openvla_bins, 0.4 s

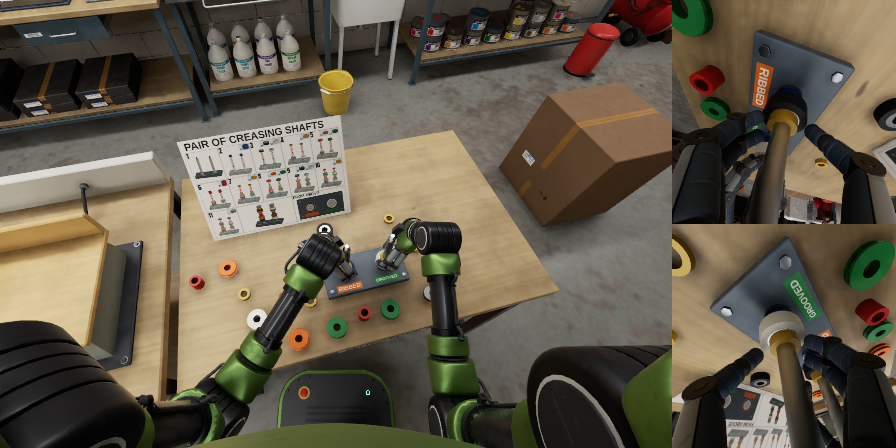R 141 86 850, -42 48 77, -25 75 -61, 44, tips 0 -31 145, 12 30 146, -12 30 146. L 24 113 834, 40 43 81, -42 -70 58, 44, tips 0 32 145, 12 -30 147, -12 -29 146. Base. Head 0 58. Camera 857, 0 -52 -85

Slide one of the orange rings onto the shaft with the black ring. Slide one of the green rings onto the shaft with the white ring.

139 128 114 128 128 128 114 128 121 128 128 135 128 128 135 128 115 126 115 128 128 127 113 128 134 128 128 122 128 128 121 128 128 128 128 128 128
